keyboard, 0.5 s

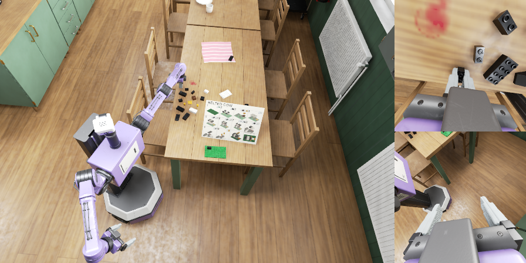R -301 1348 268, 41 77 49, 77 0 -64, 94. L -77 1663 1560, 0 100 0, -10 0 -100, 14. Base. Camera 2431, 3 84 55, 100 -4 0

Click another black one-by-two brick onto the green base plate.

L> d5 r36 s25 x14
